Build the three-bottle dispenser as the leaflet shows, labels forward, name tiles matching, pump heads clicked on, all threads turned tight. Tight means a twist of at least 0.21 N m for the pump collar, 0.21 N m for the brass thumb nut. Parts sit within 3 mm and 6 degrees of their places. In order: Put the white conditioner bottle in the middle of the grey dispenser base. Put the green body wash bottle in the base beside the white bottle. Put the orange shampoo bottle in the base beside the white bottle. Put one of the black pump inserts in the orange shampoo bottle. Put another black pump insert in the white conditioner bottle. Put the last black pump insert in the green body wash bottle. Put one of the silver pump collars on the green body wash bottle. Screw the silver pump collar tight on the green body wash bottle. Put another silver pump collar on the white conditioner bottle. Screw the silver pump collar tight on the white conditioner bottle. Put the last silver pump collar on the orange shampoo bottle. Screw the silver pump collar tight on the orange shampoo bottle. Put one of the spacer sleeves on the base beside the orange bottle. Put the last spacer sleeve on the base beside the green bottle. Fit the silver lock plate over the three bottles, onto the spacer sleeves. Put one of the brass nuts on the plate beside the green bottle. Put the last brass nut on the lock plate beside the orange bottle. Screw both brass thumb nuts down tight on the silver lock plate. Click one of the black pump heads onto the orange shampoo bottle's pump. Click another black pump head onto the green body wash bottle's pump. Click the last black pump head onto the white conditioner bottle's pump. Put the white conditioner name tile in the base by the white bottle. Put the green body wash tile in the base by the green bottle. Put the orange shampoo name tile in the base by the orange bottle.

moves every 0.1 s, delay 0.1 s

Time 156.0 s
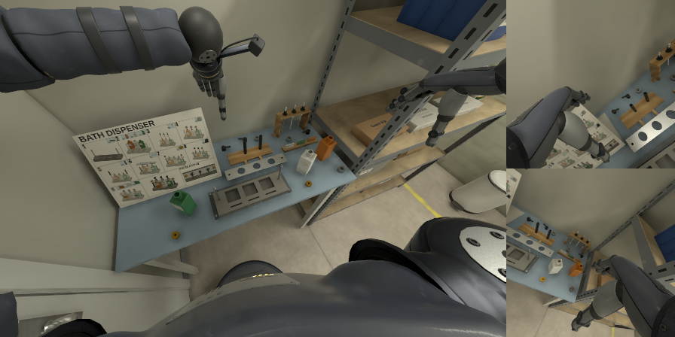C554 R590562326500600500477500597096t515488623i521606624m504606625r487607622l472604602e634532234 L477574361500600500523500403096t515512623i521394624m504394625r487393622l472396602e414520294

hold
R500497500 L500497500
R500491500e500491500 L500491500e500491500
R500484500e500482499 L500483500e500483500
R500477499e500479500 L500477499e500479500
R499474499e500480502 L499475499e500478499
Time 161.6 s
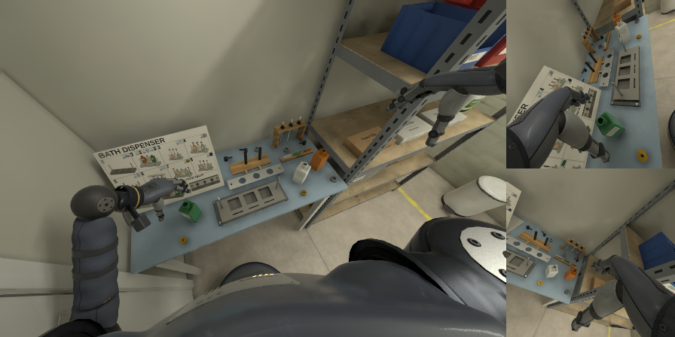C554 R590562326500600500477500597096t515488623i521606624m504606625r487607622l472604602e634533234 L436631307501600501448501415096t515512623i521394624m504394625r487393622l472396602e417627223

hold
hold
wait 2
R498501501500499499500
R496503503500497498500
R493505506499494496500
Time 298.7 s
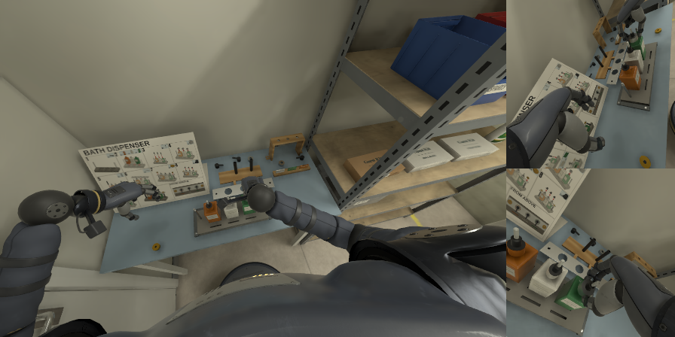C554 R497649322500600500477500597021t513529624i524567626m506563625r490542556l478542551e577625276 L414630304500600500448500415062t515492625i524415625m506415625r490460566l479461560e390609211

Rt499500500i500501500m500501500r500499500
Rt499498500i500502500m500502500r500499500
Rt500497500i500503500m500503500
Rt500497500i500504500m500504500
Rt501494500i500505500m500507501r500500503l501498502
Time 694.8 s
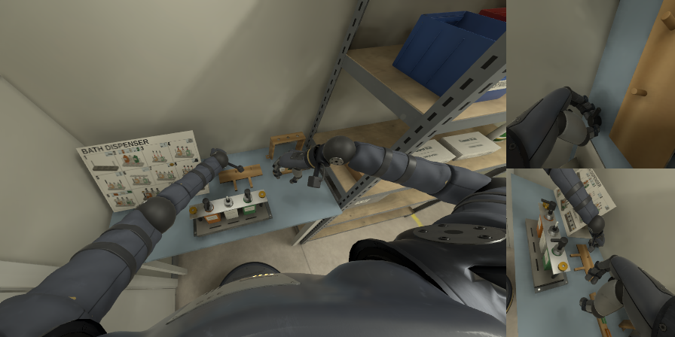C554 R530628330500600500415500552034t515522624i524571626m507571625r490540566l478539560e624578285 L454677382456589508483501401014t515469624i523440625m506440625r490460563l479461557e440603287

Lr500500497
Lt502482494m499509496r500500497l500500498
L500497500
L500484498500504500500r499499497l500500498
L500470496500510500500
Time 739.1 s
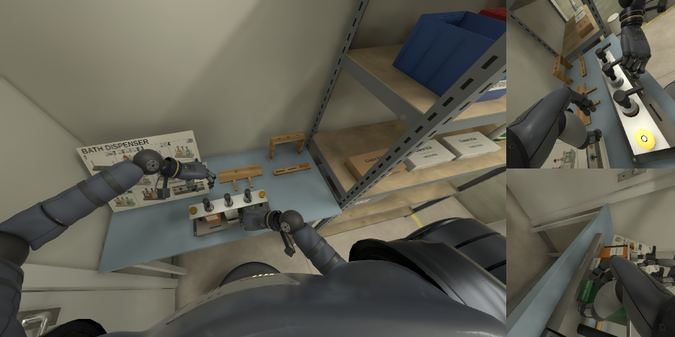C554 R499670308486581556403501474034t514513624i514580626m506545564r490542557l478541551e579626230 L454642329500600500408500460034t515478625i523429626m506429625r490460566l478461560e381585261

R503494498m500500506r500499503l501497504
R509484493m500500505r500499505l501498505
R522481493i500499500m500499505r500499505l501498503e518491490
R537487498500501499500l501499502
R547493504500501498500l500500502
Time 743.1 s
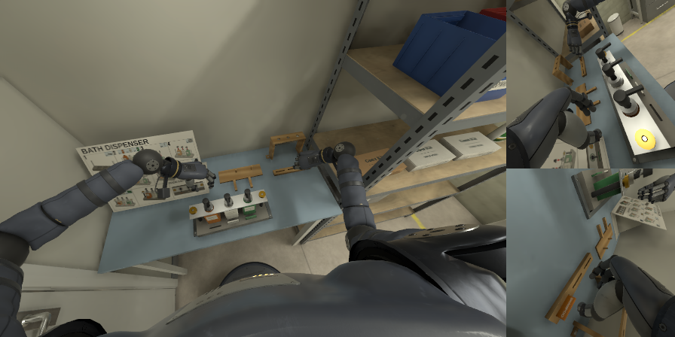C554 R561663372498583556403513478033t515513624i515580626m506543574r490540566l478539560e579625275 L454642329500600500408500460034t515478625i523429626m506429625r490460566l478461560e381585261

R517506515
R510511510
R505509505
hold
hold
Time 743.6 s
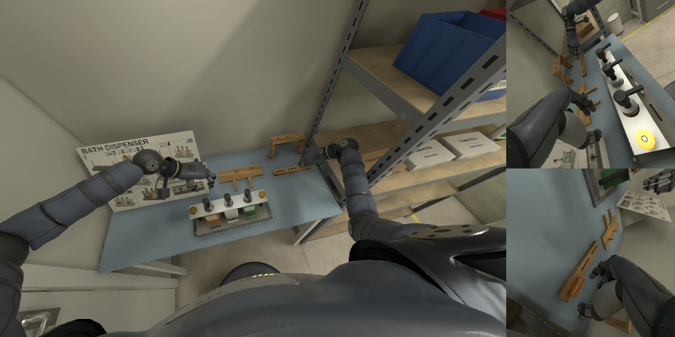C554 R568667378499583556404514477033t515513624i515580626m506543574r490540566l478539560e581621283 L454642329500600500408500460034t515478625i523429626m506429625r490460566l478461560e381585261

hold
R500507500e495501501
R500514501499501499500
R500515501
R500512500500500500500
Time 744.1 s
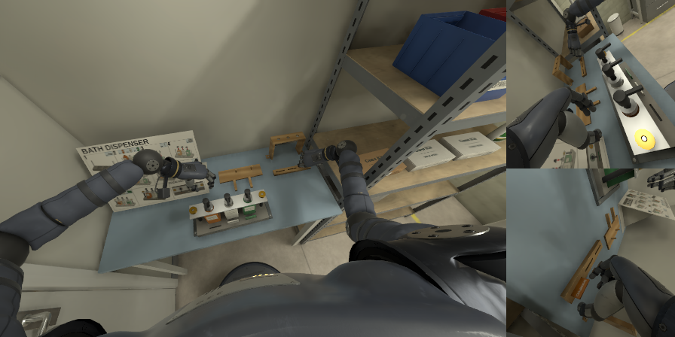C554 R568671378500583555404515478033t515513624i515580626m506543574r490540566l478539560e580621283 L454642329500600500408500460034t515478625i523429626m506429625r490460566l478461560e381585261

R500507500
hold
hold
hold
Rt500508500i500491500
Rt500512500i500488500
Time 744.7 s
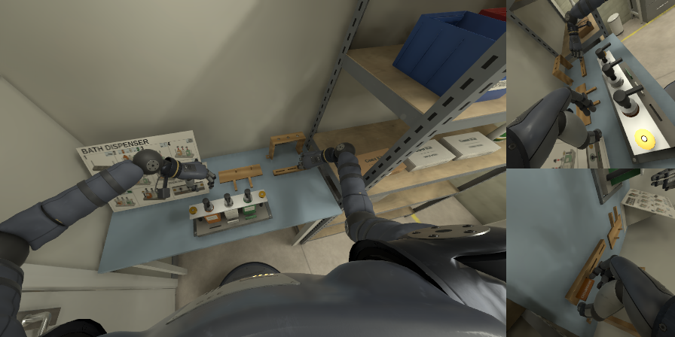C554 R568673378499583556404514478033t515513624i515580626m506543574r490540566l478539560e579621284 L454642329500600500408500460034t515478625i523429626m506429625r490460566l478461560e381585261

Rt500512500i500488500
Rt500501500i501496499
Rt500505499i501492498m500500498r500500499l501500498
R500500500t501509498i502487497m500500497r500500497
Rt501511498m500500497l501501497
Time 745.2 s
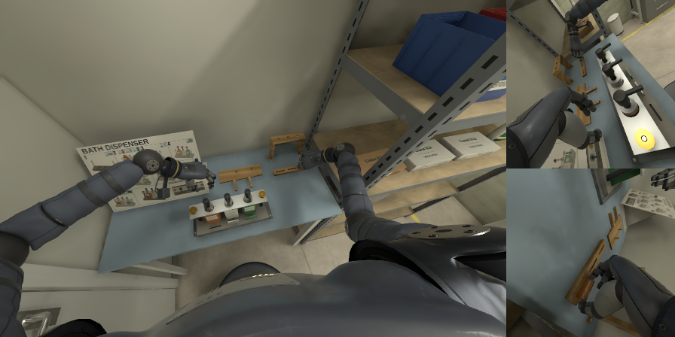C554 R568673378499583556404514478027t515517625i515575626m506543573r490540565l479539559e579621284 L454642329500600500408500460034t515478625i523429626m506429625r490460566l478461560e381585261

Rt501512498i501486498m500500497r500500497
Rm500500497r500500497l501501497
Rm500500497
Rm500500497r500500497l500500498
R500491499m500500497r500501497l500500498
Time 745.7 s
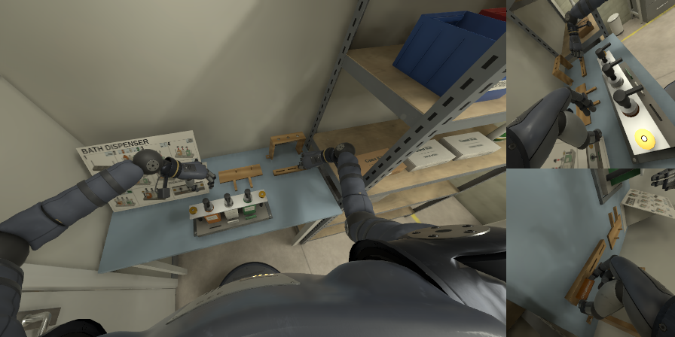C554 R568673378499583556404514478026t515518624i514575626m506543568r490540561l479540555e579621284 L454642329500600500408500460034t515478625i523429626m506429625r490460566l478461560e381585261

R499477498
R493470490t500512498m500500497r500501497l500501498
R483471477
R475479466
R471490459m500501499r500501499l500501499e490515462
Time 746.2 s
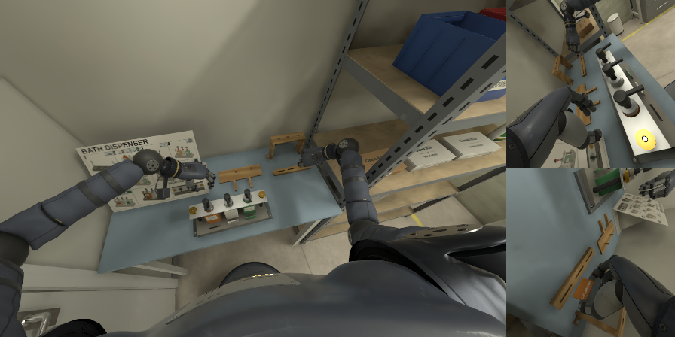C554 R563661371500583556404515478026t515518624i514574626m506543564r490541557l478541552e580623278 L454642329500600500408500460034t515478625i523429626m506429625r490460566l478461560e381585261

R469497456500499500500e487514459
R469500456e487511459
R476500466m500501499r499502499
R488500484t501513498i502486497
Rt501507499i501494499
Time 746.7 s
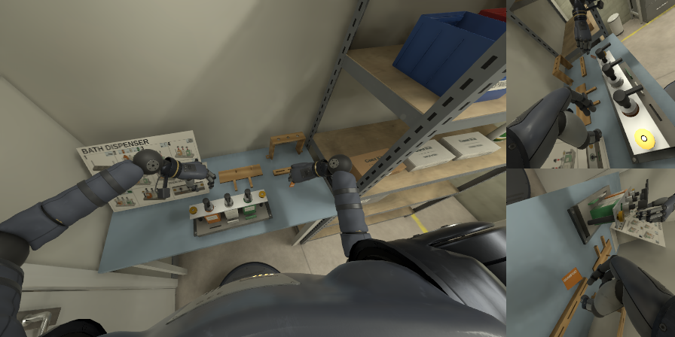C554 R548659351500583556404515477010t515528623i516562624m506545563r490543556l478542551e575630258 L454642329501600500408500460034t515478625i523429626m506429625r490460566l478461560e381585261

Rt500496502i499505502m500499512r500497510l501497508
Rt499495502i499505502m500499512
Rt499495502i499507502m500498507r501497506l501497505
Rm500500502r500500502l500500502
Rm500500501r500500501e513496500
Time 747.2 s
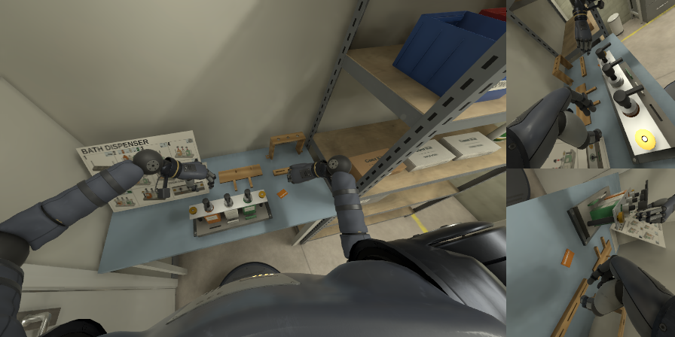C554 R548659351499583556404515477013t515526625i515566625m507543573r490540564l479538558e575630257 L454642329500600500408500460034t515478625i523429626m506429625r490460566l478461560e381585261

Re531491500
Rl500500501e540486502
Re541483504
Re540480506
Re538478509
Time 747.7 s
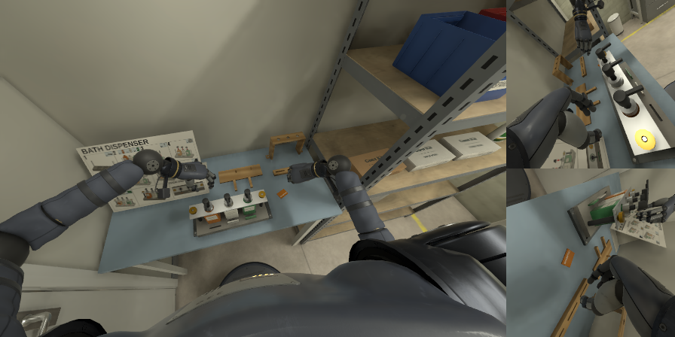C554 R548659351500583556404515477014t515526625i515567626m507543574r490540566l478539560e590624258 L454642329500600500408500460034t515478625i523429626m506429625r490460566l478461560e381585261

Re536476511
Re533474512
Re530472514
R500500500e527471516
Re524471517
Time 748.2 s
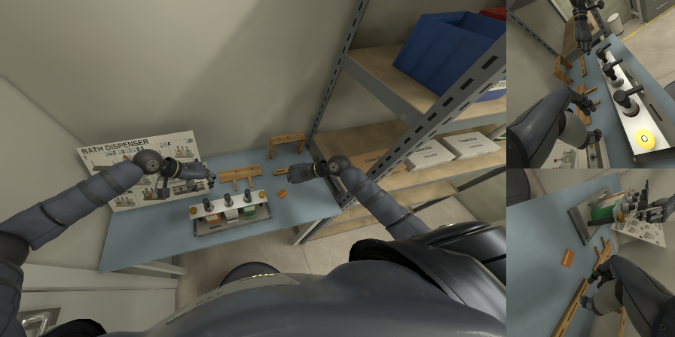C554 R548659351500583556404515477014t515526625i515567626m507543574r490540566l478539560e609610264 L454642329500600500408500460034t515478625i523429626m506429625r490460566l478461560e381585261

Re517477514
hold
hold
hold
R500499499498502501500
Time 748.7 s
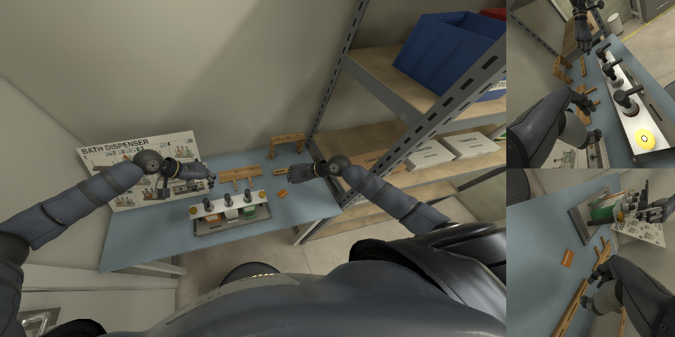C554 R548659351500583556404515477014t515526625i515567626m507543574r490540566l478539560e616601270 L454642329500600500408500460034t515478625i523429626m506429625r490460566l478461560e381585261

R498498499488511507500t500492500i500508500
R497497500478521513500t500485500i500515500
R497497500474526514500
R496498499474528512500
R496499499475529509500
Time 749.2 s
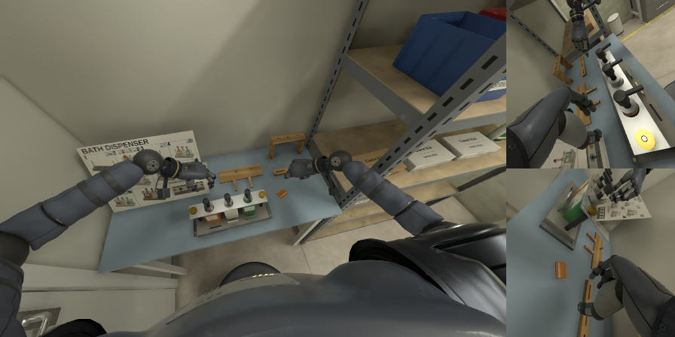C554 R547659349497596526400495508034t515513625i515581626m507543574r490540566l478539560e614603271 L454642329500600500408500460034t515478625i523429626m506429625r490460566l478461560e381585261

R497499499476529506500
R496499499478529504500
R496500498480529502500
R496502497482529500500
R497502497484529498500
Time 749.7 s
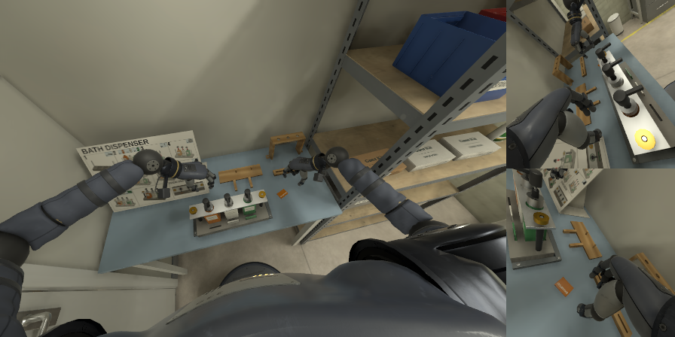C554 R545659347491599487421501561036t515511625i515582626m507543574r490540566l478539560e610607272 L454642329500600500408500460034t515478625i523429626m506429625r490460566l478461560e381585261

R497503497487529496500
R496503496491529496500
R496504495494529496500
R496505495496530495500
R496506495498530495500
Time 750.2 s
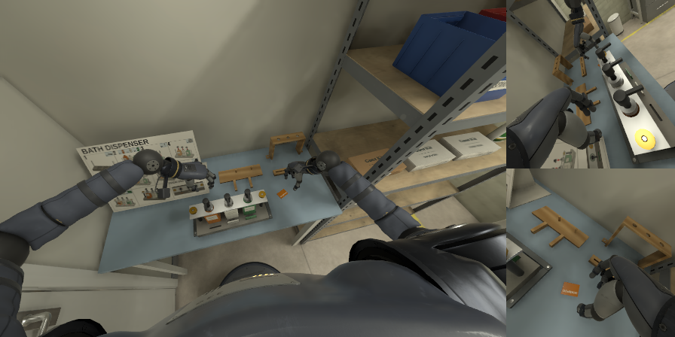C554 R543661344486596475466519592036t515511625i515582626m507543574r490540566l478539560e606612270 L454642329500600500408500460034t515478625i523429626m506429625r490460566l478461560e381585261

R496507494501530496500
R496507493504530497500
R496507493506530498500
R497508492508530499500
R496510492510531501500
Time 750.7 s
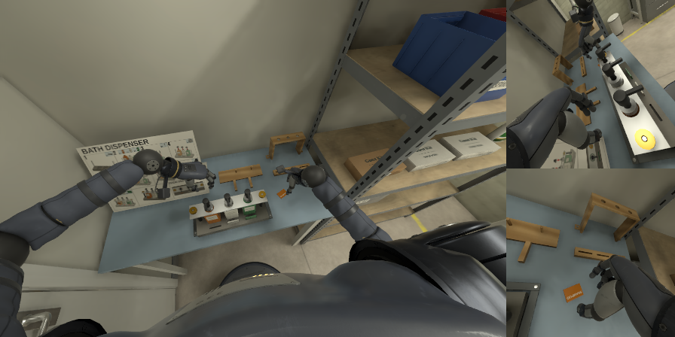C554 R540664342480597490523514596036t515511625i515582626m507543574r490540566l478539560e594622259 L454642329500600500408500460034t515478625i523429626m506429625r490460566l478461560e381585261

R496511492512531503500
R496511492513531505500
R496512491514531508500e472506470
R496511491513529509500e488501482
R498507495508517506500e495500492
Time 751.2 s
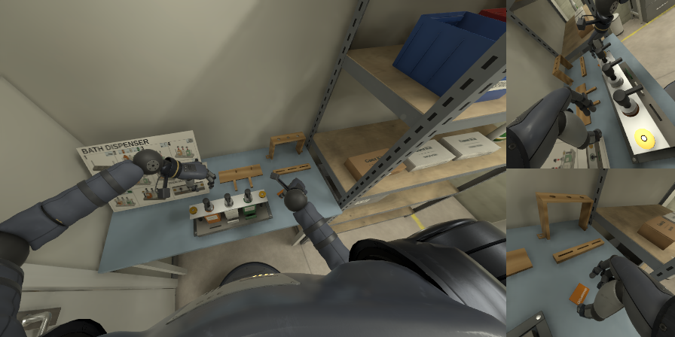C554 R539670339475593527573500568036t515511625i515582626m507543574r490540566l478539560e576629241 L454642329501600500408500460034t515478625i523429626m506429625r490460566l478461560e381585261

R499503499503506502500e498500498
hold
R500500500
R500502500
R501509501
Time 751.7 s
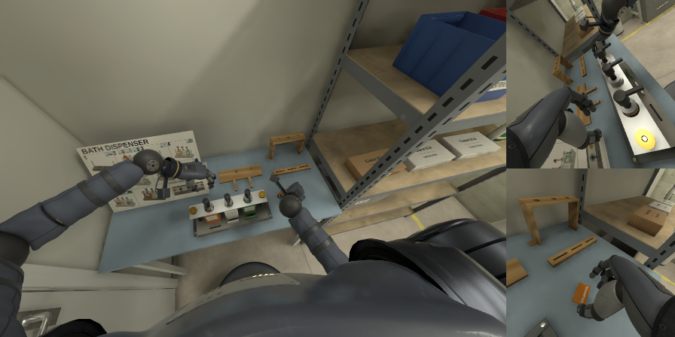C554 R538671338475591534580500561036t515511625i515582626m507543574r490540566l478539560e574629238 L454643329500600500408500460034t515478625i523429626m506429625r490460566l478461560e381585261

R501516502
R501517501
R500514500
R500508500
hold
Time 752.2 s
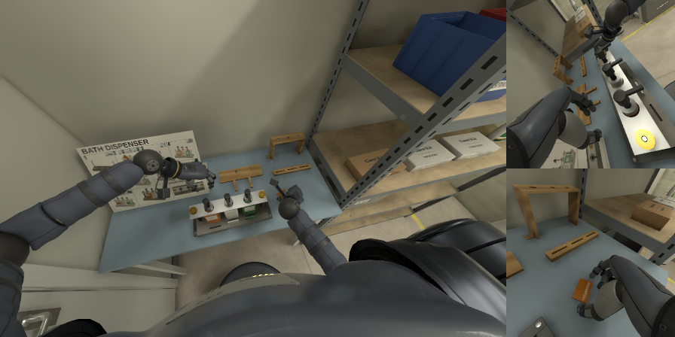C554 R538678339475591534580500561036t515511625i515582626m507543574r490540566l478539560e573629238 L454643329500600500408500460034t515478625i523429626m506429625r490460566l478461560e381585261

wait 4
Rt499500499
R500501499
hold
hold
R500501500
hold
Ri499500499
hold
Rt499500501
hold
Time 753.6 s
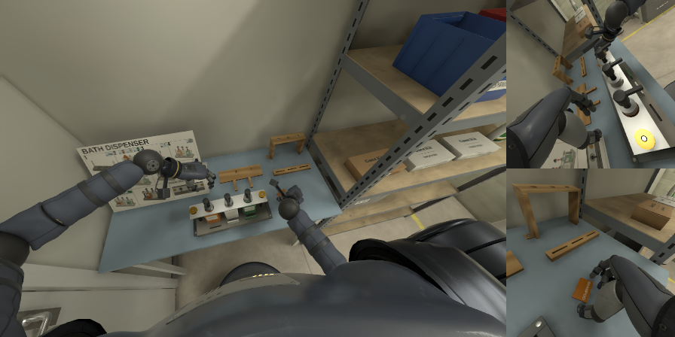C554 R538678339474591534580500561036t515511624i515582625m507543574r490540566l478539560e573629239 L454642329500600500408500460034t515478625i523429626m506429625r490460566l478461560e381585261

R500501500500499500500i500500501
R500501501
hold
Rt498499500
Rt499503500i500496500
Rt500511500i501489500
Ri500488500
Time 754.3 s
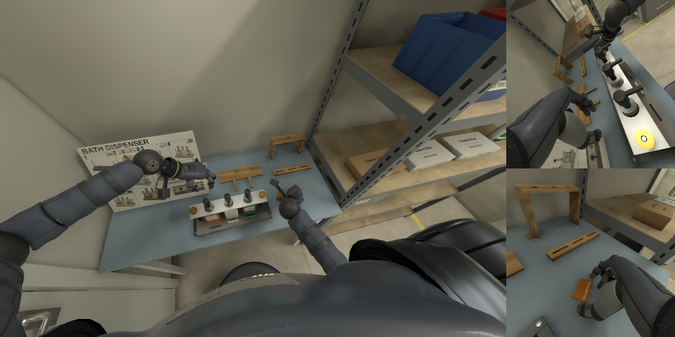C554 R538678339474591533579500561035t515512625i515581626m507543574r490540566l478539560e574629239 L454642329500600500408500460034t515478625i523429626m506429625r490460566l478461560e381585261

Rt500511500i500488500
Rt499509500
Rt500504498i501492498m500500499l501501499
Rt499509498i501488497m500500498r500501498l501501498
Rt499509498i501489498m500500497r500500497l501500497
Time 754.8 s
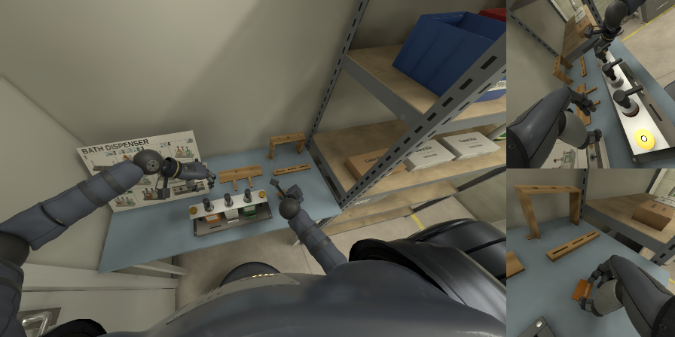C554 R538678339474590534579500561017t516523624i515567625m507543574r490540566l479539559e574629239 L454642329500600500408500460034t515478625i523429626m506429625r490460566l478461560e381585261

Rt499510498i501489498m500500497l500500497
Rt500511498i502488497m500500497r500500497
Rt500513497i502487496m500500497l500501498
Rt500514497i502486496m500500497r500501497l500501498
Rt500515497i502485496m500500497l500501498
Rt500516496i502484495m500500497r500501497l500501498
Rt500517496i502482495m500500497l500501498
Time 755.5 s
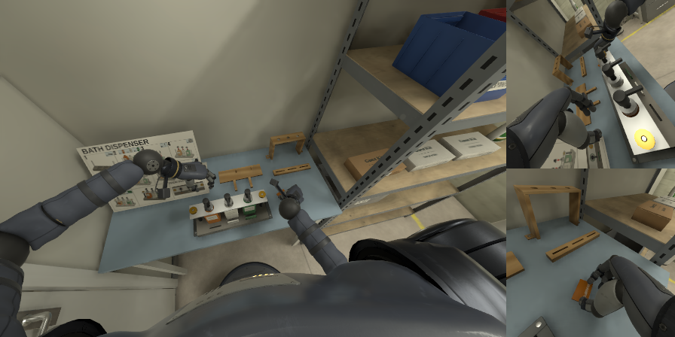C554 R538678339474590534579500561017t516523624i516566625m507543568r490541560l478540554e574629239 L454642329500600500408500460034t515478625i523429626m506429625r490460566l478461560e381585261

Rt500515496i502485495r500501498l500501498
R500500500t500514497i502486496m500501498r500501498l500501498
R500498499t500512497i502487496
R500495500t500510498i501490497m500501498
R500493500t499506499i500493499m500501499r500501499
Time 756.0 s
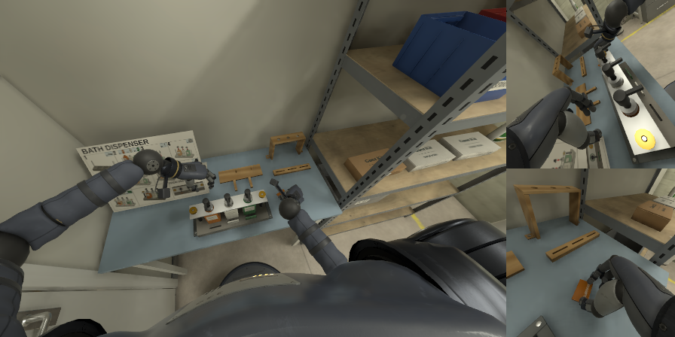C554 R538678339474591533579500561017t516523624i516566625m507544564r490542557l478542551e574629238 L454643329500600500408500460034t515478625i523429626m506429625r490460566l478461560e381585261

R500491500i500494499m500500501r500500501l501499501
R500492500m500499503l501499502
R500495500t500505499i501495499r500499502
Rm500500503r500500502l500499502
hold
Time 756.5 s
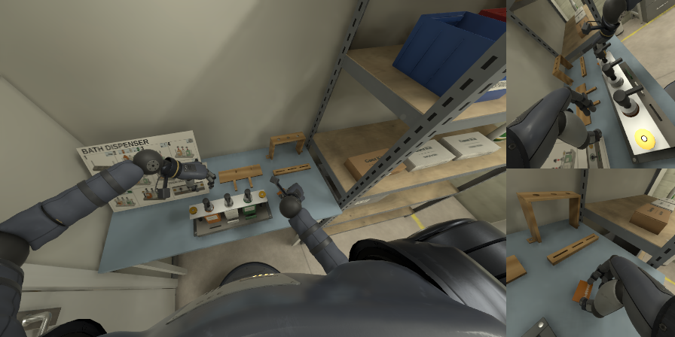C554 R538674339474591534579500561017t515523624i515566626m507544566r490542558l479541553e574629238 L454642329500600500408500460034t515478625i523429626m506429625r490460566l478461560e381585261

Rr500500502
R500499500499499500500
R500492501495490496500
R500486503492480492500
R500484503491476490500e531493526
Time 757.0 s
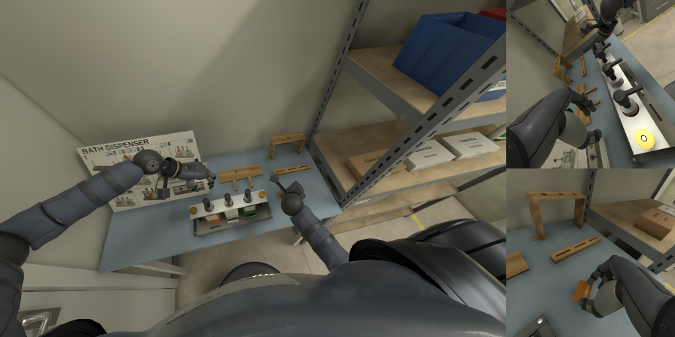C554 R538672339475593526572500569017t515523624i515566626m507544567r490542560l478540554e576629240 L454642329501600500408500460034t515478625i523429626m506429625r490460566l478461560e381585261

R500484502491475489500
R499484500492474487500
R498485499494474487500t501507499i501493498r499500499
R498485498495475487500t500505499i500495498
R498485497496475486500
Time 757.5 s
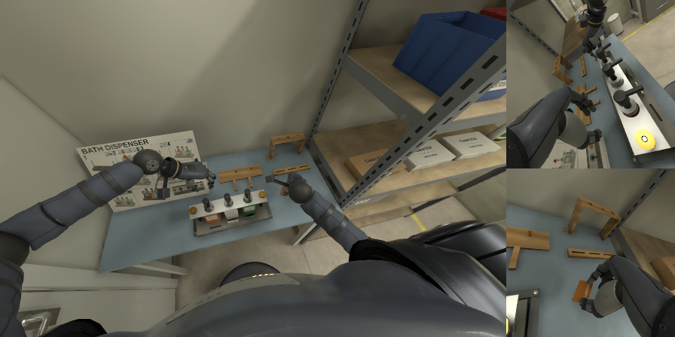C554 R538664338491600504531499595017t515523624i516566626m507544567r490542560l478540554e591624254 L454642329500600500408500460034t515478625i523429626m506429625r490460566l478461560e381585261

R499486495498475485500i500495499e520486521
R499487493499474486500e521484518
R499489491500474486500e519485514
R499490489502475486500e518485511
R499492486504475486500
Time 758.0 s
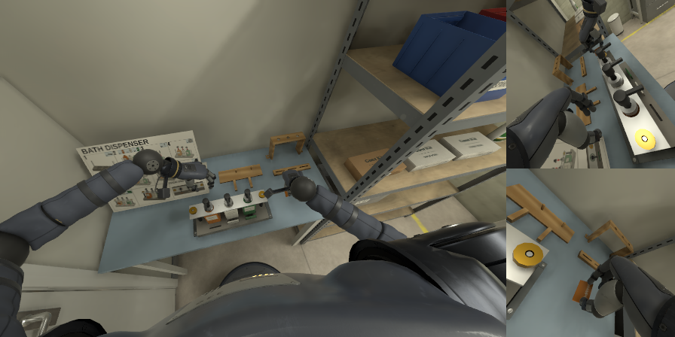C554 R538656334518598504482499598017t515523624i515566626m507544567r490541560l478540554e601617264 L454642329500600500408500460034t515478625i523429626m506429625r490460566l478461560e381585261

R499493485505475487500
R500496484506475487500
R501498484508475488500
R501500483509475489500
R501501482509475490500
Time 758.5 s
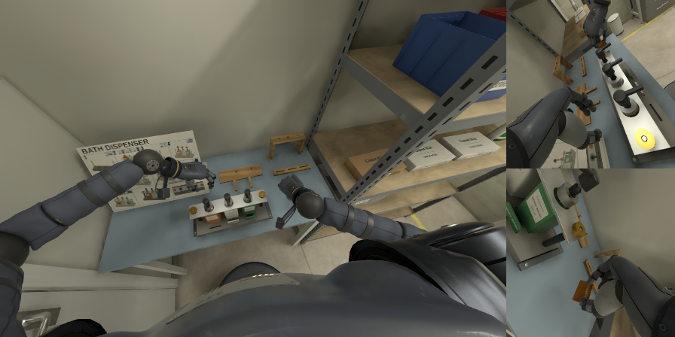C554 R539653327535589529438498579017t515523624i515566626m507544567r490541560l478540554e612608265 L454642329500600500408500460034t515478625i523429626m506429625r490460566l478461560e381585261

R501501482511475491500
R500501482512474491500
R499502482512474493500
R498502484513475494500
R496502485514475496500t501507499i501493498
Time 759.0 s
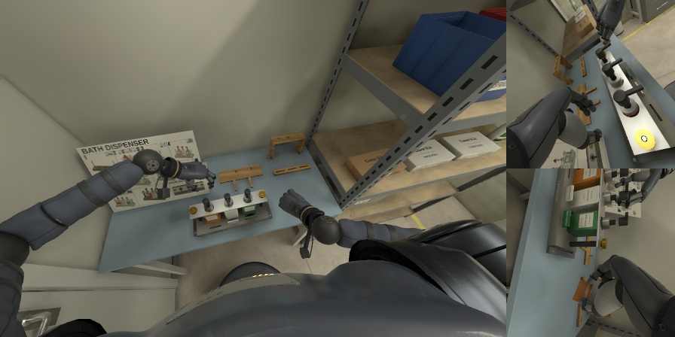C554 R539653319526573563408498540017t515523624i515566626m507544567r490541560l478540554e623595262 L454642329501600500408500460034t515478625i523429626m506429625r490460566l478461560e381585261

R495502486514475497500t501505499i501494498e511481498
R494502487514475498500t501507499i501493498m500500499e509484499
R492502489515475500500i501492498r500501499l501501499e506489496
R490502491514476501500t500509498i501491498m500500498r500501498
R486502491512478502500t500511498i501490498m500500498l500501498
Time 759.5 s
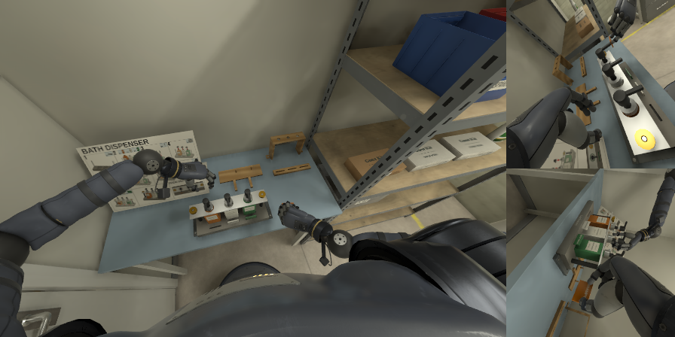C554 R534654312492551585400497492018t515522625i515566625m507544566r490542559l479541554e628587260 L454642329500600500408500460034t515478625i523429626m506429625r490460566l478461560e381585261

R471501490508486501500t500508499i501493499m500500498r500501498e492517498
R454500489t500505499i501495499m499500500r500500499e480536494
R445499488t500506499m499500501r500499501l501499501e472544495
R444499488m500500502l501499502e468542502
R445499488500499500500i501493498e464539507
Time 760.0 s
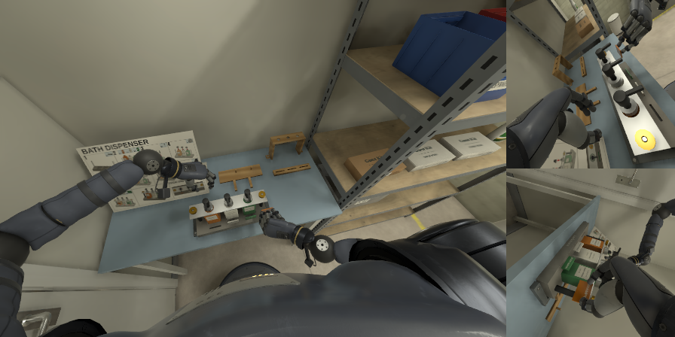C554 R512654306477543587403498476017t515523625i515566626m506544565r490542558l478541553e621599258 L454642329500600500408500460034t515478625i523429626m506429625r490460566l478461560e381585261

R446499489t501508499i501492498e461537508
R446500489t501509498m500500499r500501499l500501499e457535506
R446500488t501510498i501491498m500500498r500501498l500501498e454532504
R446502488t501511498i501489497m500500497e452529502
R448506488i501489497m500501498r500501498e451525499
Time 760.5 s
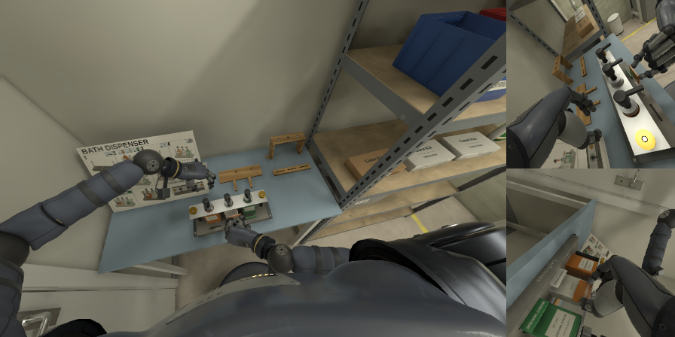C554 R481654300477543587403498475017t515523625i515566626m507544565r490542558l478541552e597620260 L454642329500600500408500460034t515478625i523429626m506429625r490460566l478461560e381585261

R457515490l500500499e458518494
R468523493e467512491
R482527496e480507490
R494525498e490504492
R500516499t500509498i501491498m500500499r500500499
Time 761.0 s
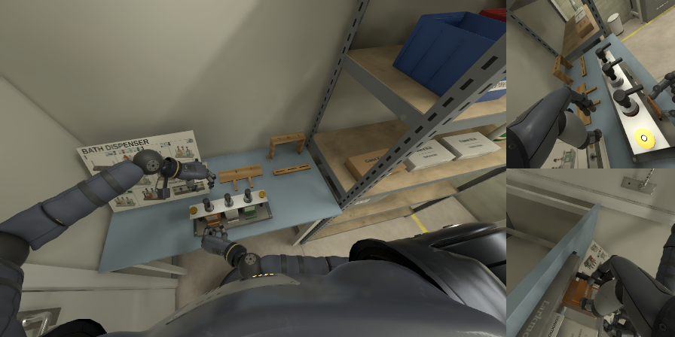C554 R463665296477543587403498475018t515523625i515566626m507545563r490543556l478541551e577629257 L454643329500600500408500460034t515478625i523429626m506429625r490460566l478461560e381585261

R501506500t500506499i501494499m500499500r499500500
Rt500505499i501495499m500499502r500499501l501500501
Rm500499503r500499503l501499502
Rm500500503l501499503
Rm500500503r500499502
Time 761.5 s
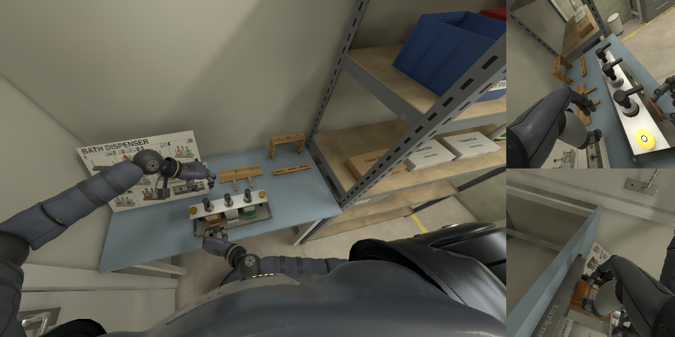C554 R463667296476543587403498475017t515523625i515566626m507544565r490542558l478541552e576629255 L454642329500600500408500460034t515478625i523429626m506429625r490460566l478461560e381585261

hold
R501499501
hold
hold
hold
R499500500498500500500
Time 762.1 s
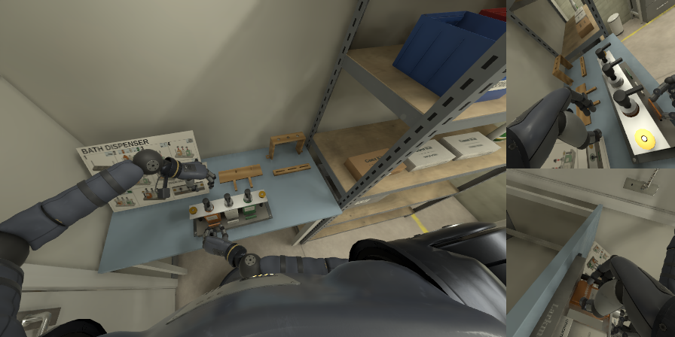C554 R464667296476543587403498475017t515523625i515566626m507544567r490541559l479540554e576629256 L454642329500600500408500460034t515478625i523429626m506429625r490460566l478461560e381585261

R499500500496501500500
R499500500496501499500
R499500500496500499500
hold
R500500500499500500500
